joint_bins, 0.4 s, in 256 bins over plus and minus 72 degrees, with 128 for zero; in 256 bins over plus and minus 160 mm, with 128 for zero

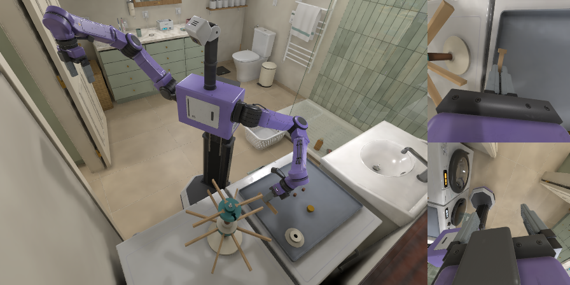R joints 169 37 27 63 67 159 114, 430 -413 580, 0 0 -100, 0 -100 0, 94. L joints 114 134 60 120 -54 -93 71, 289 463 100, 26 -43 -86, -76 46 -46, 7. Torso joints 824. Base. Camera 910 449 1022, -64 -31 -70, -46 89 4

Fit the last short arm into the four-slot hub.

128 128 128 128 128 128 128 255 122 108 159 121 147 107 150 0 128 128 128 128
